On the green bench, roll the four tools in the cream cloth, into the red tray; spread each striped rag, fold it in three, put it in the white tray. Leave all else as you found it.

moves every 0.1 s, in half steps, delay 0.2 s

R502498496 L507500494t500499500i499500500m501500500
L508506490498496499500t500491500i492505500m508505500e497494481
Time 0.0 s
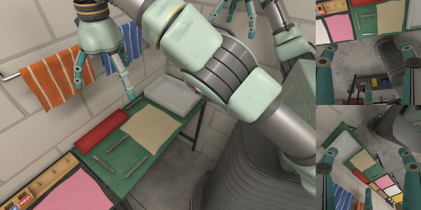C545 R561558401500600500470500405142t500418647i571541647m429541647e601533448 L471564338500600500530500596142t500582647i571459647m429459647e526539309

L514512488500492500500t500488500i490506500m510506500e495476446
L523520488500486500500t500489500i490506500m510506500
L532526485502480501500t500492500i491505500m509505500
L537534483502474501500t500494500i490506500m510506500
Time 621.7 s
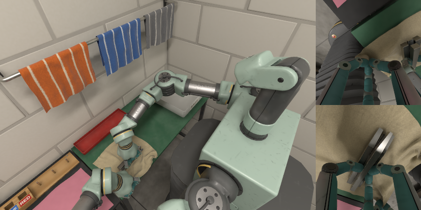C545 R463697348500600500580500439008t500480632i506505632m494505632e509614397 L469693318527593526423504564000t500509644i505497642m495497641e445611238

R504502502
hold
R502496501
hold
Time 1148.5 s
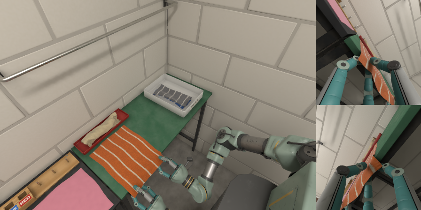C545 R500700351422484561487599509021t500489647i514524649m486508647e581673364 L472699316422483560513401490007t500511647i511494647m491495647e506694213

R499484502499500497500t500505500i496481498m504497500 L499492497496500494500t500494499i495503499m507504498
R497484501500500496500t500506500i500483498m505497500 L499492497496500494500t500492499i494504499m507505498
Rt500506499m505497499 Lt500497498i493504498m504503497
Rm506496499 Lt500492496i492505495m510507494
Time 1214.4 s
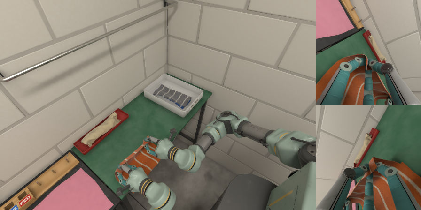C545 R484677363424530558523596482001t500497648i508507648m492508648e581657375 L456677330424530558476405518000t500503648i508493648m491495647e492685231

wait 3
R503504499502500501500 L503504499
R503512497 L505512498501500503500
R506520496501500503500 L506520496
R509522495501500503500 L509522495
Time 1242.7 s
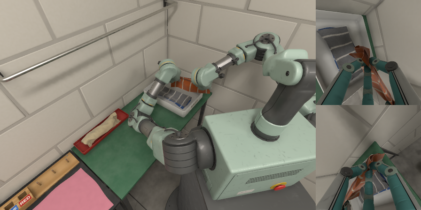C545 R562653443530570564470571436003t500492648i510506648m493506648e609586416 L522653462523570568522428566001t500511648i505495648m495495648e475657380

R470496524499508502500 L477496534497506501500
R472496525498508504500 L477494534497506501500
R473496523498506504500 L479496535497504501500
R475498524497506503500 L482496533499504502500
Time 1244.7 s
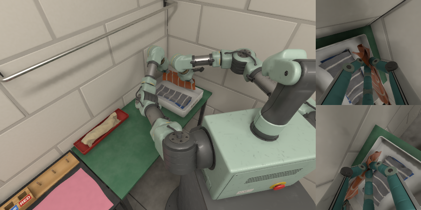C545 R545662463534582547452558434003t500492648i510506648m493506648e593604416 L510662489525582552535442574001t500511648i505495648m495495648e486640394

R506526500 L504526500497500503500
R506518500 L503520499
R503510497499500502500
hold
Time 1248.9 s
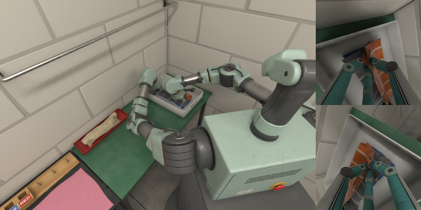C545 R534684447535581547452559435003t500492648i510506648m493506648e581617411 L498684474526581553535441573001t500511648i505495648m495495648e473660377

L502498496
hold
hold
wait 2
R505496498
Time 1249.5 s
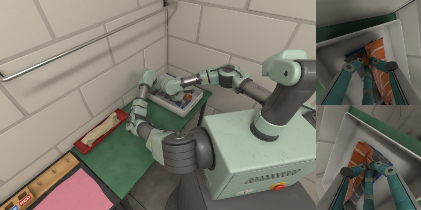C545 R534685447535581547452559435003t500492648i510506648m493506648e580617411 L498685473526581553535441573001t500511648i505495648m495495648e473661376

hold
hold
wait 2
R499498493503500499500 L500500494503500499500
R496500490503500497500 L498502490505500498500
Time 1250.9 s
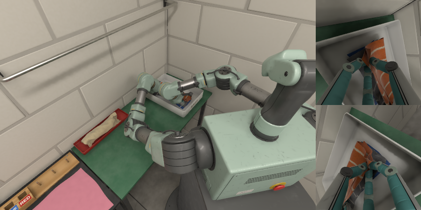C545 R532687444539576552455565439003t500492648i510506648m493506648e576618408 L496687471528576558533435569001t500511648i505495648m495495648e470665371

Rt500489499i506504498m491504498 L502496496497500501500t500508498i511496498m489496498
R503494497497500503500t500488500i508505500m489505499 L502494496t500510499i513495499m487495499
R503494497496500505500t500488500i509505501m488506500 L502494496497500503500t500510500i513494500m486494500
Rt500495500i505503501m494503501 L502494496497500503500t500504501i506497501m493497501
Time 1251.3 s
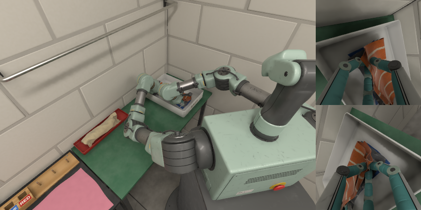C545 R532687444539576552455565439015t500484646i513508646m488507646e576618408 L496687471528577558533436569014t500517646i512493646m488493646e470665371

R502494496497500503500t500499500i501501500 L502494496495500502500m498499500
R502492496497500503500m501500500 L502492496495500502500
R502490496493500506500t500501500m501499500 L502490496492500503500t500499500i499500500
R502490496491500507500 L502490496491500507500m501500500
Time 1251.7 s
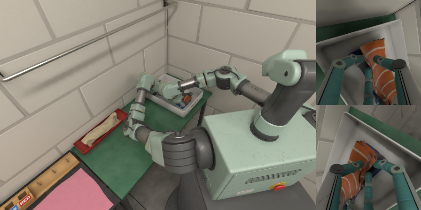C545 R532686444537578550453562437026t500479647i518511647m482511647e577618409 L496686470527578556534438571026t500521647i518490647m482490646e470664372

R500490494488500508500 L500488496489500506500
R499490491487500510500 L499490493486500507500
R496488490487500510500 L495486491486500507500
R496486490489500511500 L496484490486500507500
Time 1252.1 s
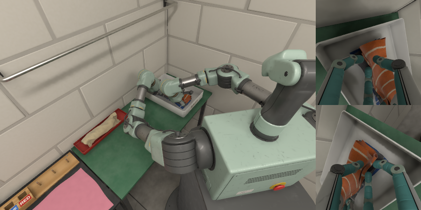C545 R531685443534583545451556434025t500480646i518511646m483510647e579617410 L496685470524583551536444574025t500520647i518489647m482490646e470660375

R498484490 L496482490
R498482490497500503500 L496482490495500502500
R496480490 L496480490
R494478489 L494478489
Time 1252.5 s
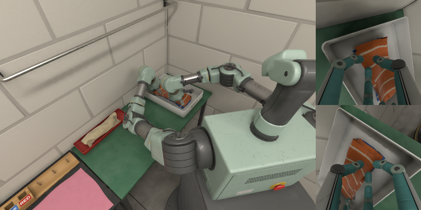C545 R530683442530586540448550431025t500480646i518511646m483510647e581615411 L494683468522586545538450578025t500520647i518489647m482490646e469657377

R496474490 L497474488
R497474488 L496472490
R496472490 L496470490503500499500
R496470490503500497500 L496470490
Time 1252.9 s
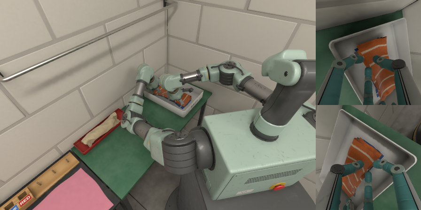C545 R529679440530586540448550431025t500480646i518511646m483510647e580612411 L493680467522586545538450578025t500520647i518489647m482490646e467655376

R496466490506500496500 L496466490505500498500
R496464490506500496500 L497464488506500496500
R496462490506500496500 L496460490508500497500e493498495
R498460490506500496500 L496458490508500497500
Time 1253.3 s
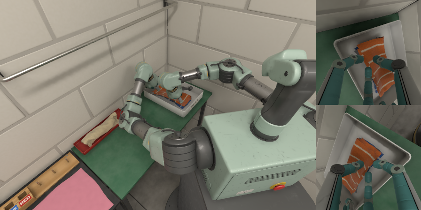C545 R528674439532585542449553432025t500480646i518511646m483510647e578608410 L492675465523585547537447577025t500520647i518489647m482490646e465654375

R498456490506500496500 L498456490508500497500
R498456490506500496500 L498458490
R499468491 L499468493
L500482496503500499500
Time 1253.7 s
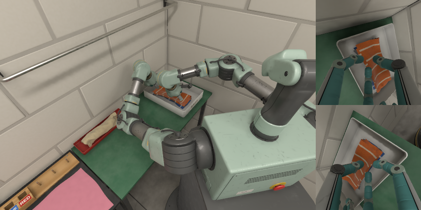C545 R527667437534582546451557434025t500480646i518511646m483510647e576603408 L491667464525582551536443574025t500520647i518489647m482490646e463653374

hold
hold
hold
R504494495t500496500i504502500m496503500 L502494494500498500500t500504500i503498500m496498500
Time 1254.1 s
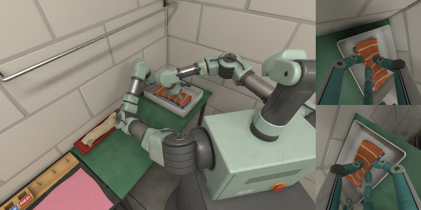C545 R527666437534582546451557434025t500480646i518511646m483510647e575601408 L491666464525582552535442574025t500520647i518489647m482490646e462652374

R505492493503498499500t500487500i511506500m489507500e499510502 L502490490t500513500i511494500m489494500
R507486488503496499500t500479500i518510500m482511500e503504503 L500486485502496501500t500520500i518490500m482490500
R511484485503494499500t500475500i523513500m477513500e507498505 L499482482503496499500t500525499i523487500m478487500
R514482482503492499500t500473500i525514500m475514500e509486504 L499482478504494500500t500527499i524486500m476486500
R515480480503492497500t500473500i525514500m475514500 L497478475t500527500i525486500m475486500
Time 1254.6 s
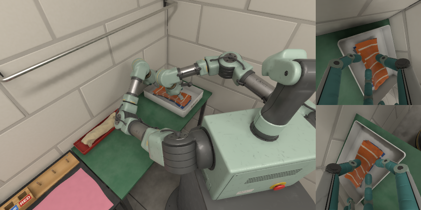C545 R527665436534581547452558434053t500464647i529517647m471517647e576601408 L490665462524582553534442574053t500535647i529483647m471483646e461652372

R515480480503490497500t500471500i525514500m475514500 L498478473504494500500t500527500i525486500m475486500
R515476480505492498500t500475499i523513499m477513499 L496478474503494499500t500526500i524486500m476486500
R515478480503492497500t500483499i516509499m484509499 L497478475503494497500t500517500i516491499
R515478480503492497500 L497478475503494497500
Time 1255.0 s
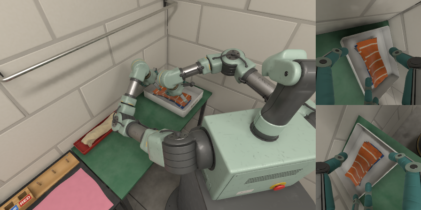C545 R529662433533580551457560433122t500430647i559534648m441534648e578596408 L490662459523580555532440574120t500569647i559466648m441466647e457652370

R515478480503492499500 L498478473505494498500t500503499
R515478480504492500500 L498478473504494500500t500501500
R512478481504492500500 L496478474504494500500
R512480481503492497500 L497476475503494499500
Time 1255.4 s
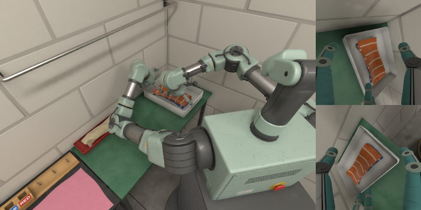C545 R531658430531578554461562432142t500417646i571541646m429541646e580592408 L489659455522578558528438573142t500582647i571459647m429459647e454652366

R514480482503492497500 L496478474503494499500
R514480482503492497500 L498478473503494499500
R514478482503492497500 L498478473504494500500e492502488
R514478482503492497500 L498478473504494500500e491504485
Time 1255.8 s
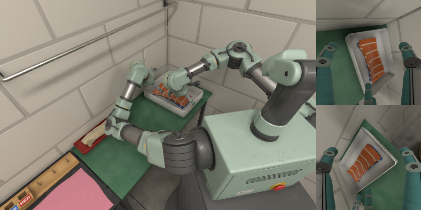C545 R533655428529577557465564432142t500417646i571541646m429541646e582588408 L488655451520577560525436573142t500583647i571459647m429459647e451651364

R514478482503492497500 L498478473505494498500
R514480482503492499500 L497478475
R513480484504492500500 L498478473503494499500
R515480485504492500500 L498478473504494500500
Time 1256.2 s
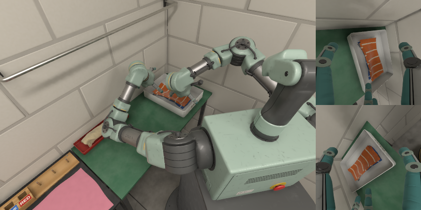C545 R535651425527575561470566432142t500417646i571541646m429541646e583584407 L487652446518575563521434572142t500583647i571459647m429459647e449650361

R517480485505490498500 L501480472504492500500
R518482484504490500500 L502482470504492500500
R518484484503490499500 L504482471504494500500
R520484484503492499500 L504482471504494500500
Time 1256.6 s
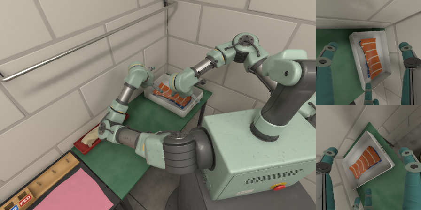C545 R537649423525573564473568432142t500417646i571541646m429541646e585580407 L486649442516574566519432571142t500583647i571459647m429459647e446649358

R519482486505492498500e514492504 L504482471504494500500
R519482486505492498500 L504482471504492500500
R517482485504490500500 L504482471504492500500
R517482485504490500500 L504482471504492500500
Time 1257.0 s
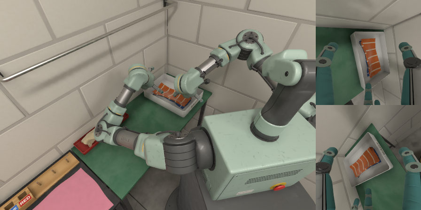C545 R540646420521571567478570432142t500417646i571541646m429541646e587577407 L486646437514572568515430570142t500583647i571459647m429459647e443647355

R517482485504490500500 L504482471503494499500
R517484485505492498500 L504482471503494499500
R517484485503492499500 L505482472504494500500
R517484485503492499500 L505482472504494500500
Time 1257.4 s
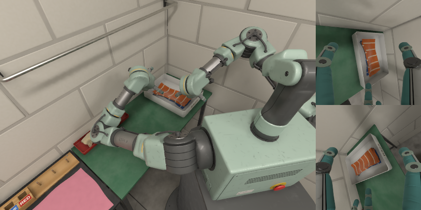C545 R542644418518570570482572433142t500417646i571541646m429541646e589574406 L486644433511570570512429569142t500583647i571459647m429459647e440645352

R518482488504490500500 L504482471504494500500e493496491
R518484488505490498500 L504482469504492500500
R516484487505492498500 L504482469504492500500
R516484487504492500500 L504482469504492500500
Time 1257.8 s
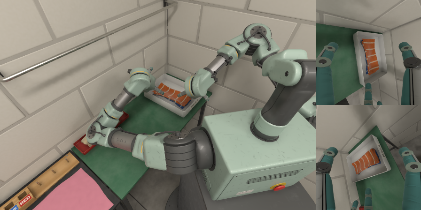C545 R544641416514568572486573434142t500417646i571541646m429541646e592572406 L486641428509568573509427568142t500583647i571459647m429459647e439643350

R516482487504492500500 L505484472504494500500
R516484487504492500500 L505484472504494500500
R515484489503492499500 L505484474503494499500
R513486490503492499500 L505484474503494499500
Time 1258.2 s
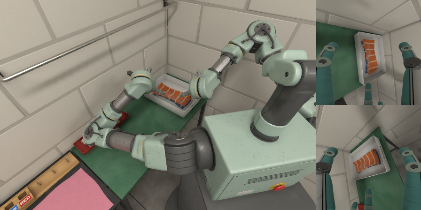C545 R547638414511566575490576435142t500417646i571541646m429541646e593569405 L487638423505566575506425566142t500583647i571459647m429459647e436640348

R510488491503494499500 L504486480
R509490493503496499500 L504490484502496501500
L504492491
hold
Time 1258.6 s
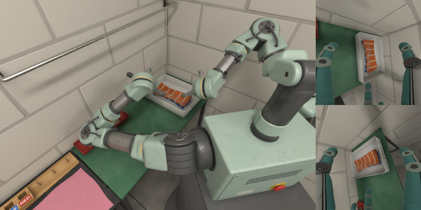C545 R548637413508564576493576436142t500417646i571541646m429541646e595567404 L487637420504565576503424565142t500583647i571459647m429459647e435637347

L503496497
hold
hold
hold
hold
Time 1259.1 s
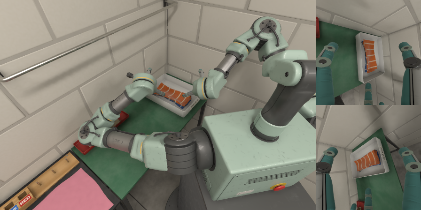C545 R549636413508564576494577436142t500417646i571541646m429541646e595567404 L487636419503565576503424565142t500583647i571459647m429459647e435637347

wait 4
L505496498
hold
hold
L503496499
hold
hold
hold
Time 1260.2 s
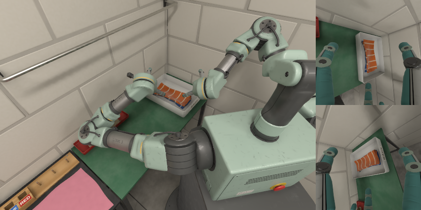C545 R549636413508564576494577436142t500417646i571541646m429541646e595567404 L487636419503565576503424565142t500583647i571459647m429459647e435637347

hold
hold
hold
hold
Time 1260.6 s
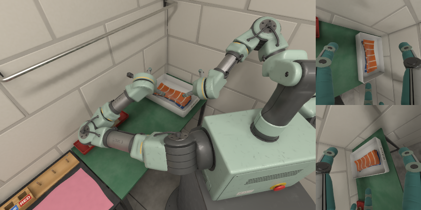C545 R549636413508564576494577436142t500417646i571541646m429541646e595567404 L487636419503565576503424565142t500583647i571459647m429459647e435637347

done
